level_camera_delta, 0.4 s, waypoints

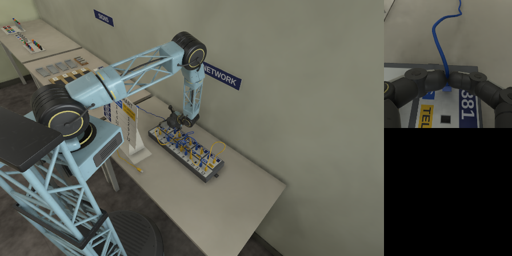R -128 968 1076, -61 60 52, 68 4 73, 0, tips 0 -14 158, 30 99 174, 0 9 160, -30 99 174. Base. Camera 1050, 4 69 73, 100 -6 0

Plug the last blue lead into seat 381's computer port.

R500514500500500500500t500512493i500496502m500481488r500497502 B500500500
